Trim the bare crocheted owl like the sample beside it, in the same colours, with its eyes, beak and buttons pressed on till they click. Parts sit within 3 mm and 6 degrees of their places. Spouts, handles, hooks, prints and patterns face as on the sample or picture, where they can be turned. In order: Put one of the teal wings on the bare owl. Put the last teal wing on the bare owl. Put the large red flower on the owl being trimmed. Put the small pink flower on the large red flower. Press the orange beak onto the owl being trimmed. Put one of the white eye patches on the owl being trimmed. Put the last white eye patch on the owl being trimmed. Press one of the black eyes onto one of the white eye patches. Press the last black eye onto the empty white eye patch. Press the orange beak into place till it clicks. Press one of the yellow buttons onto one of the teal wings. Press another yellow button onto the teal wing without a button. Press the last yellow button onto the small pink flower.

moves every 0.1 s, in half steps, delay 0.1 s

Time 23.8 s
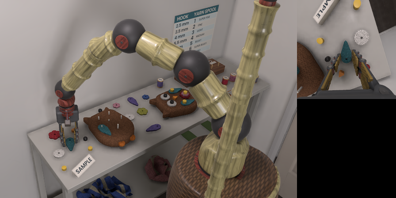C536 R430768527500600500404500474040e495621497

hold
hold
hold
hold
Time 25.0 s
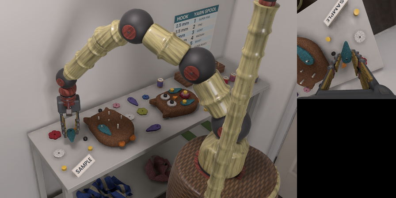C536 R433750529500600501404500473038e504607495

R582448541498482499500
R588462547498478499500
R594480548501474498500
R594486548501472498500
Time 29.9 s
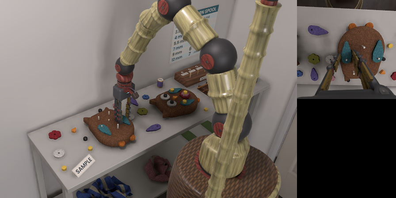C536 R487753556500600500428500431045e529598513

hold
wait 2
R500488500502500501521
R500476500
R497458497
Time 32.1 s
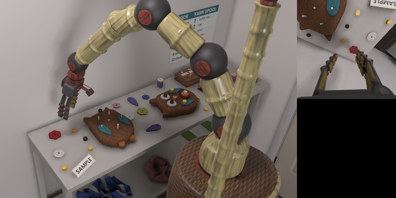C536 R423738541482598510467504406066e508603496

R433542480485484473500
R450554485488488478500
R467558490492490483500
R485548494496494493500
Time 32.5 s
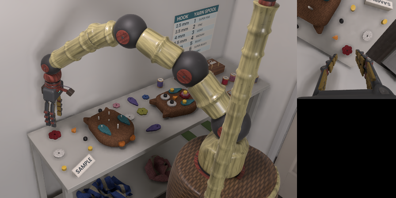C536 R412749538499600501477501403066e493622499

R495534496
R502518499499500502500
R504508501
hold
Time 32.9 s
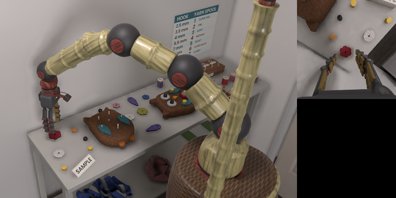C536 R411754537500600500478500402066e491626500

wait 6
R504496501
hold
hold
R504496499
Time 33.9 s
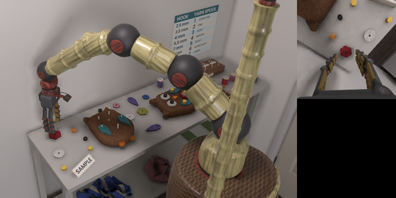C536 R411754538500600500478500402066e491626500

hold
hold
R501504502500496500500
R501516504500492500500
R501538504500490500500
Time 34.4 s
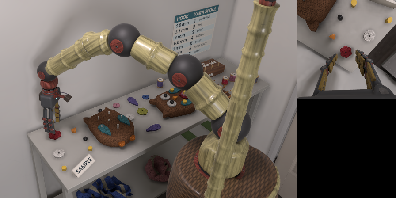C536 R411755538500600500480500402066e490628500

R501552504500490500500
R501554502
R502544501
R502526499
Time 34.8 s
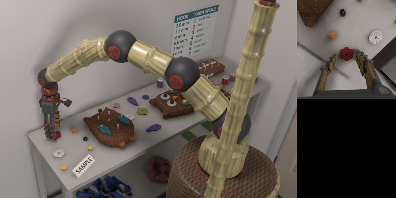C536 R410764538501600500485500401066e488634502

R502510499
R502500501
hold
hold
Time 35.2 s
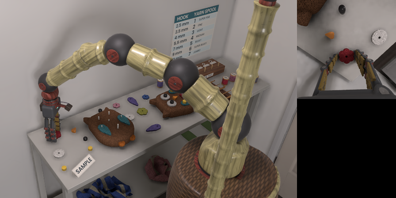C536 R410768538500600500485500401066e487637502

R502496501500500500490
R502492501500500500490
R502492501499500502490
hold
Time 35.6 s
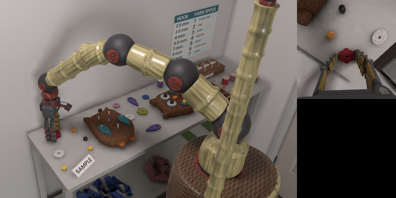C536 R410768538500600500485500401066e487636502

hold
R504494499500500500492
hold
hold
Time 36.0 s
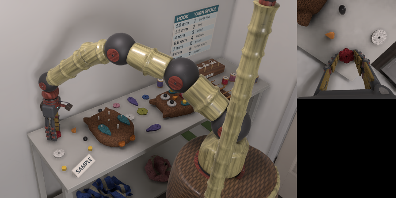C536 R410768538500600500485500401053e487636502

R502496501
hold
hold
hold
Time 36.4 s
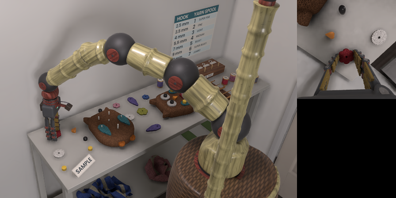C536 R410768538500600500485500401053e487636502

R502488501
R502476501
R504452499
R509434498
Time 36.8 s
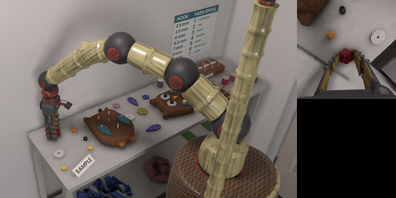C536 R410764538500600500485500401053e488633501

R521414500
R537406501500498500500
R562410503500488500500
R584424504499476498500
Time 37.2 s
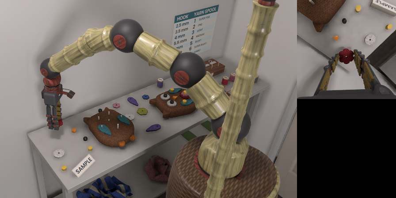C536 R417746538499600501488501401053e496618499

R599446504499466498500
R601464505501462498500
R599482502501460498500
R593490502499460498500
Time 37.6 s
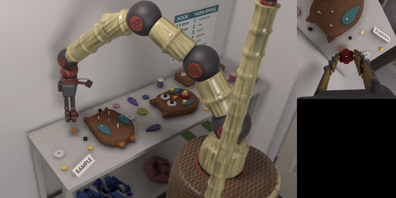C536 R436738539499600501513501401053e508603498

R591494504499460498500
R589496503500460500500
R591498504500460500500
R593498502501460498500
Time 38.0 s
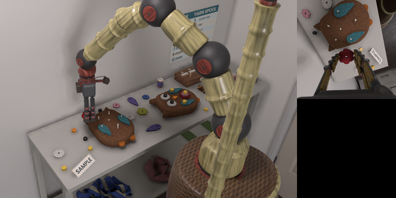C536 R454738540499600500541501409053e518596498

R597498503501462498500
R597500503500464500500
R593502502500468500500
R582504503501474498500
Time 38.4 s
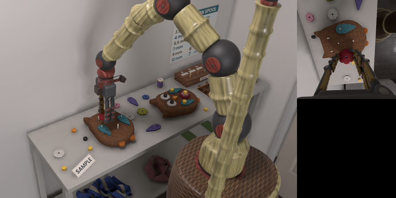C536 R473739540499600500563501422053e528590498

R564506502501484498500
R543508502501490498500
R525506501
R510504501
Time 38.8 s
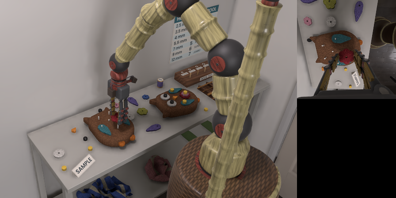C536 R483741541500600500569501428053e532589499

hold
R502498499
hold
hold
hold
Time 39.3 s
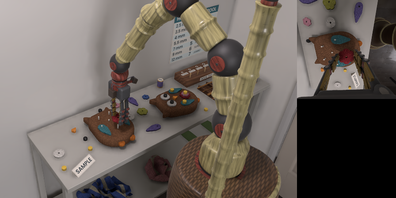C536 R483741541500600501569500428053e532589499

hold
hold
R501498498
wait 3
R502502501
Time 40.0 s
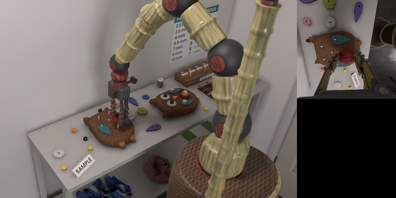C536 R483741540500600501569500428053e532589499

R502508501
R502516501
R502522501
R502522501
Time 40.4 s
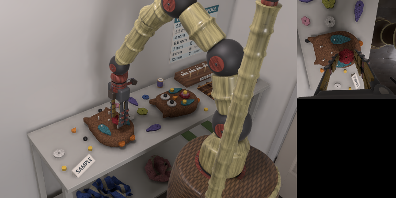C536 R483745541500600500569500428053e530591501

R502520501
R502516501
R502518499
R502518499
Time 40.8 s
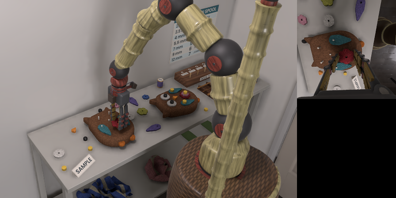C536 R483749541500600500569500428053e528594502

R502518499
R502516499
R502514501
R502508501
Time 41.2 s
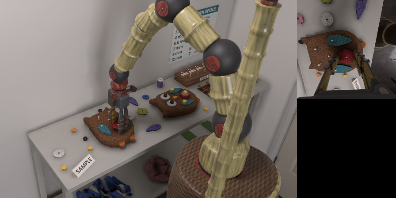C536 R483753541500600500569500428053e526595503

R502504501
hold
hold
R502500499500500500507
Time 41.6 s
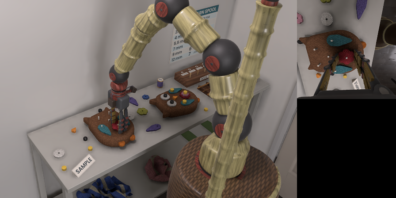C536 R483754541500600500569500428053e526596504

R502498499
hold
hold
hold
R502496501
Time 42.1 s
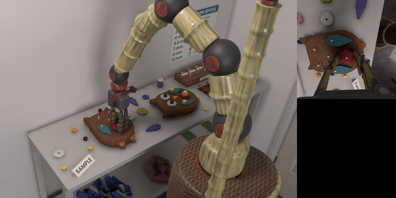C536 R483754541500600500569500428060e526596504

hold
hold
hold
R502488499500500500489
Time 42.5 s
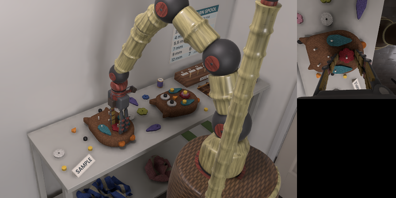C536 R483754541500600500569500428060e526596504

R502476501
R502454507501498502500
R501438517503498505500
R497432547509498511500
